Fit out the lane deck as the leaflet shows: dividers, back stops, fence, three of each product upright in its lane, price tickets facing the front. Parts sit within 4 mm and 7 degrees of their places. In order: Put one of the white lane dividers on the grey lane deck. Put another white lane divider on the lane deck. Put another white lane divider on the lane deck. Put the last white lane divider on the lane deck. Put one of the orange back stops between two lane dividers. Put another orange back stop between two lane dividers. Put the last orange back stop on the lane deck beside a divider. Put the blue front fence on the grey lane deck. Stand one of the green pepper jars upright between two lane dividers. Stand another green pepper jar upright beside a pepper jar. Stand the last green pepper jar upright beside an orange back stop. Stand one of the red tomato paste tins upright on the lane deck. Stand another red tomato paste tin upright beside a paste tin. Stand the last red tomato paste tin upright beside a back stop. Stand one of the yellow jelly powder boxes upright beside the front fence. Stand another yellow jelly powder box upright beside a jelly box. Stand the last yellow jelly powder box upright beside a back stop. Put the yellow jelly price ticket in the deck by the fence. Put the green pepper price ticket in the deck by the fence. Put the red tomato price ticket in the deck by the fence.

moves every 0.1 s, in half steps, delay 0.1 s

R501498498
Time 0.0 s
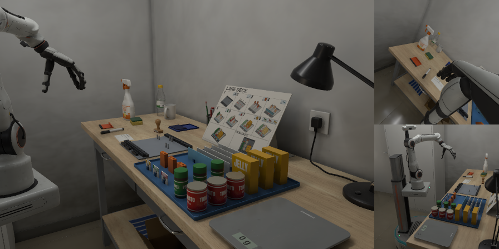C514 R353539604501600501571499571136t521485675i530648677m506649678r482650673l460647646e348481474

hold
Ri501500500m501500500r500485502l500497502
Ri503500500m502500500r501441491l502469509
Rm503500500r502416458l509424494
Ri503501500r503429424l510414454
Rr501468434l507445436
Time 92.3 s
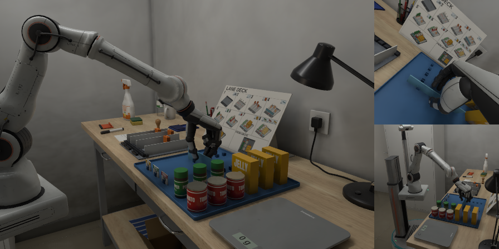C514 R514595516500600499586501551030t521541677i533592678m509592678r486557594l470555585e396487477

Rt500505500i500495500m500494500
Rt500504500i500495500m500494500
Rt500504500i500495500m500494500
Rt500504500i500494500m500494500
Rt500505500i500494500m500494500
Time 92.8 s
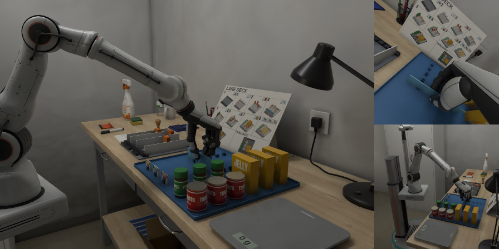C514 R514595516500600499586501551013t521548677i533583678m509582678r486557594l470555585e396487477

Rt500505500i500494500m500494500
Rt500505500i500494500m500494500
Rt500505500i500494500
R498488500t500501500i500498500m500498499
R498472500t500507497i499497498m500496497r500500499l500500498
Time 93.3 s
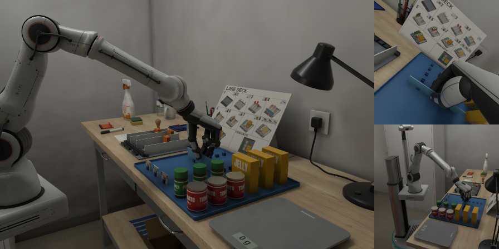C514 R514595516500600499586501551001t521553677i534575679m509575679r486557594l470555585e396487477

R491450504t501513495i498495497m499493496r500500496l501500496
R480432513t502518494i498493497m499492496
R461432526m499492496r500500496l501501496
R438444541500500500500i499492497r500500496l501501496
R424458551502500500500m500492496r500500496
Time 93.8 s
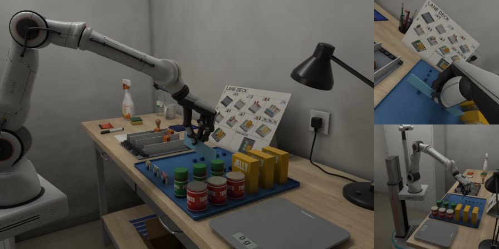C514 R508580521500600500586500551000t521556676i533575678m508574678r486557589l470556580e388484477

R417470557r500501496l500501497
R415480557502498500500r500501496l500501497
R417488557
R413492558r499501496l500501497
R411494560
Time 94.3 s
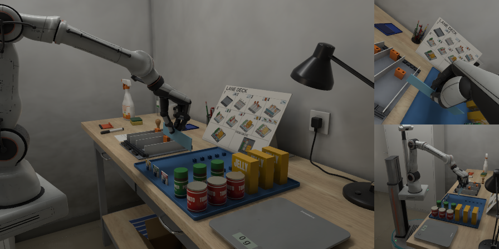C514 R486574536502600501586498551000t522555676i534575678m509574678r486558583l470558575e370480474

R415496557502500501500
R415498557r500502498l500501498
R413500560502498500500
R415500559502498500500
R417500557502498501500
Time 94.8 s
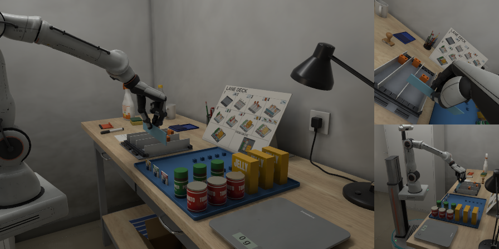C514 R462573553504600502586496551000t522555676i534575678m509574678r486560580l469559572e358480468

R417500557502498501500
R417504557
R417510557502500501500
R434528544502500501500
R461550528
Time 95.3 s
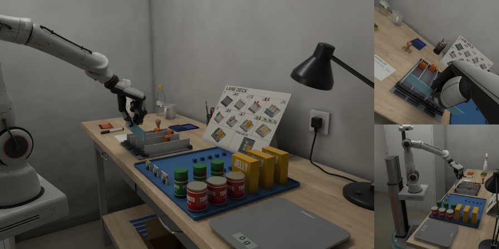C514 R439575569505600504586494551000t522555676i534575678m509574678r486560580l469559572e356480464

R484558512
R494550501
R500532498
R501514498
hold
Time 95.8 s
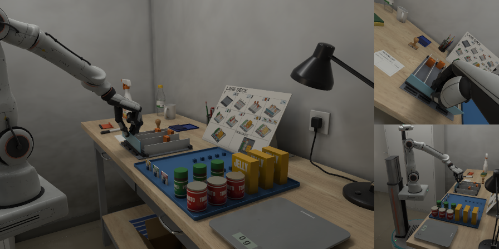C514 R436587572503600504585495552000t522555676i534575678m509574678r486560580l469559572e359480468

hold
R500498498
hold
R501498498
hold
R501500498
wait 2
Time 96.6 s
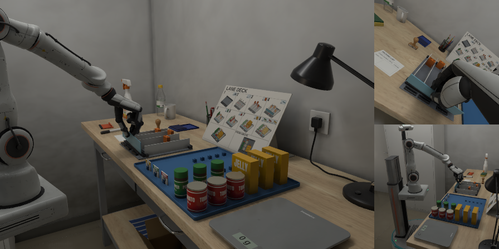C514 R436587572503600504585495552000t522555676i534575678m509574678r486560580l469559572e359480468

hold
R502498500500500498500
R505498503497500497500
R507500504497500495500
R510502506496500493500
R507502504497500495500
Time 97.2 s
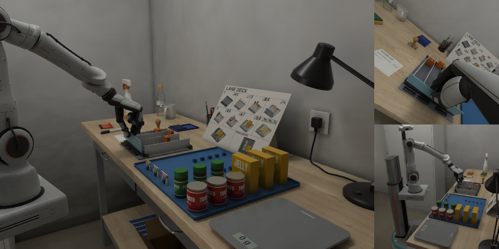C514 R437588572506600503585494552000t522555676i534575678m509574678r486560580l469559572e360480469

R502506501
R500508498
R500508498
R500508498
R501508496
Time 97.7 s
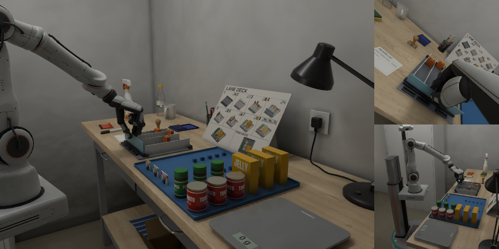C514 R438589573508600501585493552000t522555676i534575678m509574678r486560580l469559572e361480472

R501508496
R501504496
R501504498
R500504498498500499500
R500508500495500497500
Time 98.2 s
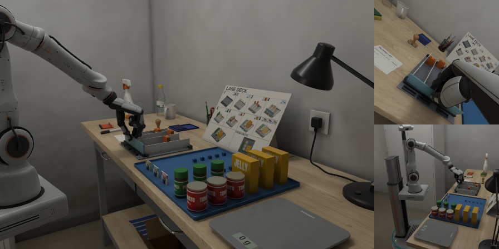C514 R438591572508600501585492552000t522555676i534575678m509574678r486560580l469559572e362480472

R500510500
R500510498498500499500
R500508498
R500506498
hold
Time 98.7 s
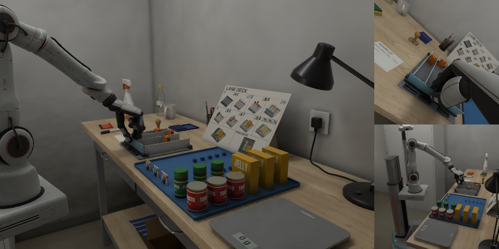C514 R438594573510600498585492552000t522555676i534575678m509574678r486560580l469559572e363480474

R500504498
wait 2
Rt501509497i499496499m499495498
R500502498t500501500i500499500m500499500
Rt500499500i500501500m500501500
R500502498t500499500i500502500m500502500
Rt500498500i500502500m500502500
R500498498t500498500i500503500m500503500
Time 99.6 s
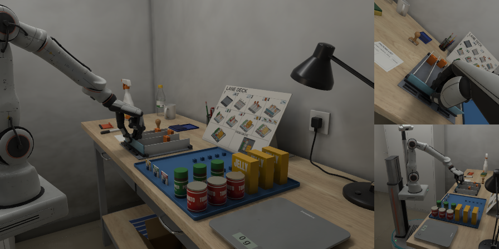C514 R438594573510600498585492552001t522553677i534576678m509576678r486560580l469559572e363480475

R500496498t500492500i500509500m500510500r500498503l500499502
R500492500i500509500m500510500r500498509l501497508
R500490500t500495500i500507500r500498508l500499506
R500486498l500499503
R500478498r500500503l501498504
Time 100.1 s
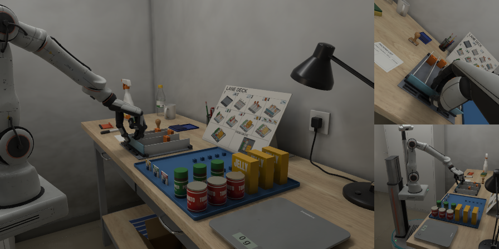C514 R438593573510599498585492552019t521546677i534586678m509586678r486558587l469557578e363480474

R500472500r500500503l501498505
R500480500l501498504
Rr500500503l501500503
Rr500500503
Rl500501501
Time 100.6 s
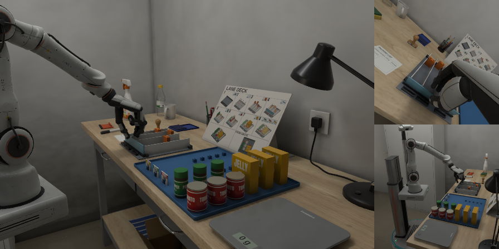C514 R438589573510600498585492552020t521545677i534587678m509587678r486558591l470555583e361480472

Ri500501500
Rt499494501i499510502m499496496
Rt499476504i498529505m498480479
Rt500459503i492547502m498472452
Rt501448497i493547496m500481440
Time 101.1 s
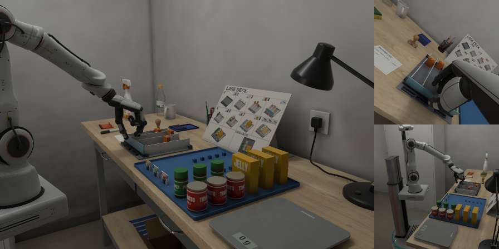C514 R438589573510600498585492552038t520531680i533607682m508573664r486558594l470556584e361480472

Rt501461495i493532494m501494456
Ri494515495m502501479
Rt500493498m501501493
Rm500502495
hold
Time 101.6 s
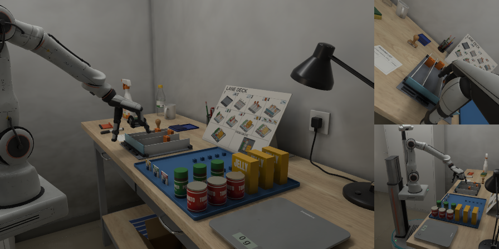C514 R438589573510600498585492552098t521485675i522648676m509560608r486558594l470556584e361480472

R501494496t500505501i500489502
R506478490500502500500t500511501i500483502
R514460480500504500500t500515501i500483501
R527452459500508500500t500513500i500487500
R541458437500510502500t500512500i500487500
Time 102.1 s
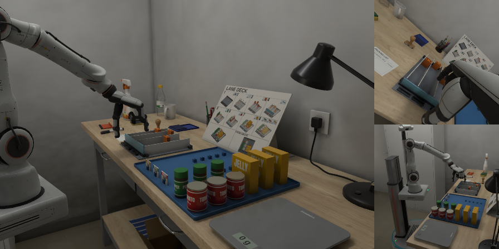C514 R440583570510599498586492550077t522498677i522630678m508562606r486558594l470556584e360480469

R551464422501514504500t500513500i500486500
R559472412500516502500t500514500i500487500
R559480410500516502500t500512500i500488500
R559486410500516502500t500511500i500489500
R561490410498516500500t500510500i500495500
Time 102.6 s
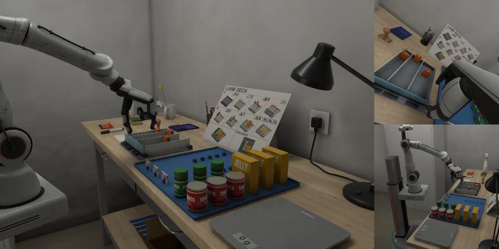C514 R455575547507600499592494538048t522517676i522610678m508562606r486558594l470556584e353480462

R561494410498516500500t500510500i500496500
R561496410498518500500t500501500i500496500m500500499
R562496407498518500500t500499500i499500500m501500500
R563498409500516500500t499502500i499500500
R562498407500516500500t500508499i500495499m500500499r500500499l501500499
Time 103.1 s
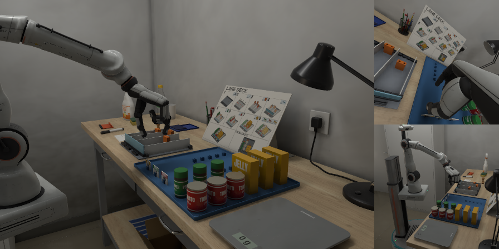C514 R471574523505600499597496524038t522524677i522605678m509562605r486558594l470556584e350480464

R560502408498518500500t500501500i500500501m499500500r500499500l501500500
R561500410498518500500t500501500i500501500
R562502407498516500500i500502500m500500501l500500501
R562502407498516500500
R561504410498516500500
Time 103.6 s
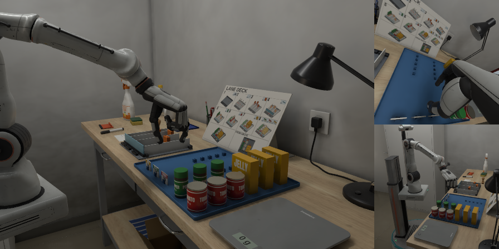C514 R488574497502600499600498509034t521528676i522604678m509562605r486557594l470556584e357480469

R561506410498518500500
R560508408498518500500
R557508412500516498500
R553510420500514498500
R544514434498512500500
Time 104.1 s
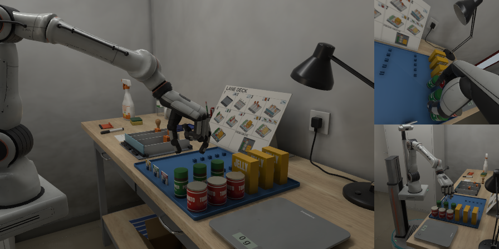C514 R504576473500600500600500493033t521528676i522604678m509562605r486557594l470556585e371480470

R532518453498510500500
R520518471498506499500
R507510488
hold
hold
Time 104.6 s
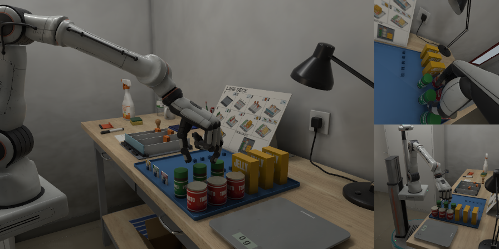C514 R511579464500600500599500488033t521528676i522604678m509562605r486557594l470556585e380482469

hold
hold
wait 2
R496500501
hold
R498498500
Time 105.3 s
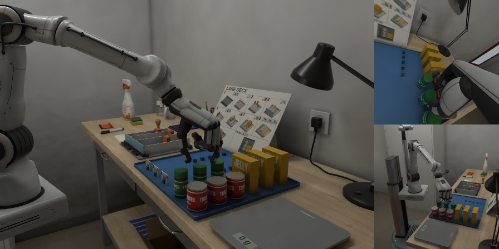C514 R511579464500600499599500488033t521528676i522604678m509562605r486557594l470556585e379482469

hold
hold
R498502500
R498506500
R498512500
R498518500
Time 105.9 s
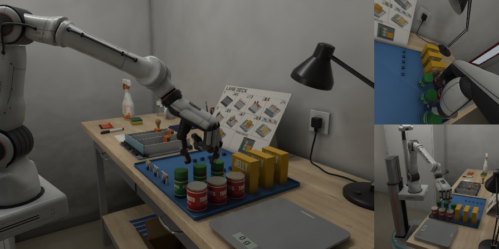C514 R510580464500600499599500488033t521528676i522604678m509562605r486557594l470556585e380482469

R498522500
R498522500
R498516500
R498512500
R498506500
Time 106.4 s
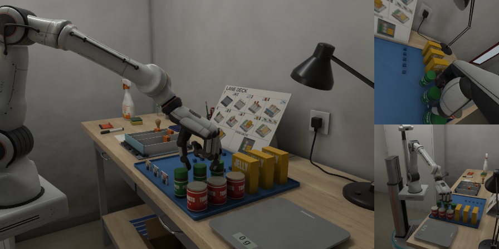C514 R510586464500600499599500488033t521528676i522604678m509562605r486557594l470556585e382482469

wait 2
Rt500504500i499497500
Rt500505500i499496500
Ri500496500
Rt500504500i500496500
Rt500503500i500496500
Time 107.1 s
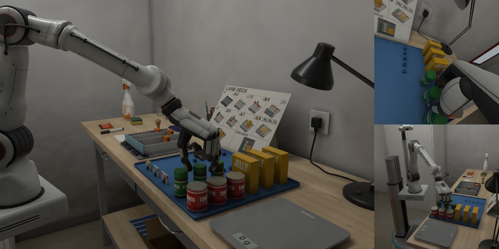C514 R510587464500600499599500488027t521533676i521601678m509561605r486557594l470556585e382482469

Rt500503500i500496500
Rt500504500i500496500
Ri500496500
Rt500504500i500496500
Rt500502499i500497499
Rt501507498i501493498m500500497r500501497l500500497
Rt501511497i501489497m500500495r500500496l501500496
R498494500t501512498i501489498r500500496l501501496
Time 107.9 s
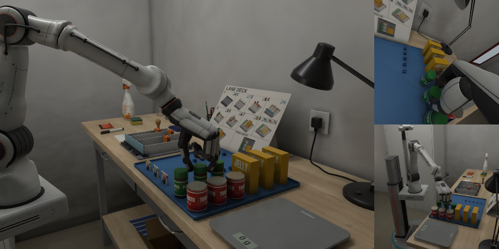C514 R510587464500600499599500488020t522537676i522596678m509562603r486557592l470556583e382482469

R498476500m500500495r500500496l501501496
R495456505m500500496r500500496l501501496
R485440524m500500496r500500496
R472438548i501489497m500500496r499501496l500501497
R460446573m500500496r499501496l500501497
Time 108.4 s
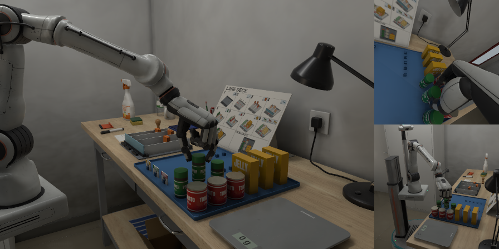C514 R508577468500600499599500488019t522538676i522596678m509562596r487557586l471557577e378481469

R452462585m500500496r499501496l500501497
R448476593m500501496r500501497l500501497
R448482593
R448486593m500502498r500502498l500501498
R446490595
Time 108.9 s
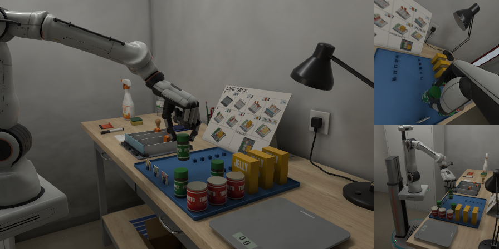C514 R495568491501600499599499487020t522538676i521596678m509563590r486558581l469559573e364480471

R446492595
R448494593m500500499r499502499
R446496595
R446498595
R447500597
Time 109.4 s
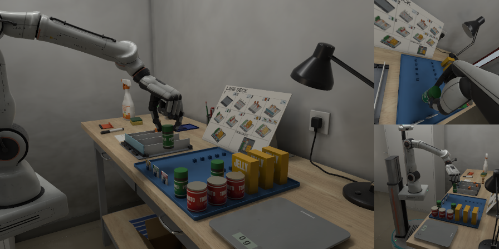C514 R481567517501600499599499487020t522538676i521596678m509564589r485561579l469559572e358480469

R448500593
R446500595
R448500593
R448502593
R448502593502498501500
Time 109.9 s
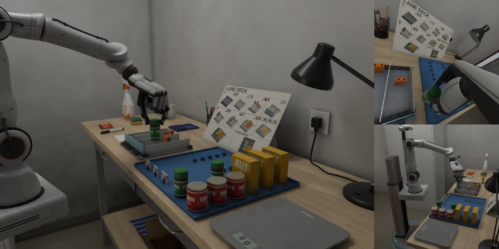C514 R466567543501600499599499487020t522538676i521596678m509564589r485561579l469559572e361480471

R448504593
R448504594
R448504594
R448504593
R448506593
